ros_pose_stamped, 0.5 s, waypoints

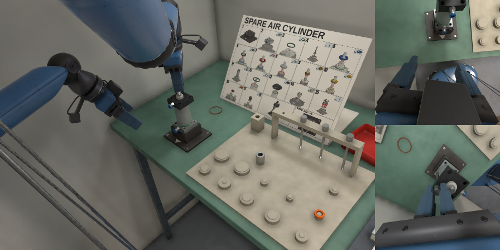R 517 160 974, 0 0 -100, -77 -64 0, 15. L 353 205 955, 46 -20 -86, -39 -92 0, 80. Base. Camera -8 -416 1431, 53 58 -61, 64 -75 -15
right_pose: {position: {x: 0.5166, y: 0.1601, z: 0.9737}, orientation: {x: 0.905, y: -0.425, z: 0.001, w: 0.001}}
right_gripper: {position: 0.0146}
left_pose: {position: {x: 0.3535, y: 0.2046, z: 0.9546}, orientation: {x: 0.946, y: -0.191, z: 0.255, w: 0.053}}
left_gripper: {position: 0.0801}
base: {forward: 0.0000, left: 0.0000, turn_left: 0.000}

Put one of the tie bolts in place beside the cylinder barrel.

right_pose: {position: {x: 0.5176, y: 0.1607, z: 0.9715}, orientation: {x: 0.529, y: -0.849, z: 0.001, w: 0.001}}
right_gripper: {position: 0.0087}
left_pose: {position: {x: 0.3539, y: 0.2049, z: 0.9545}, orientation: {x: 0.946, y: -0.191, z: 0.255, w: 0.053}}
base: {forward: 0.0000, left: -0.0001, turn_left: 0.000}
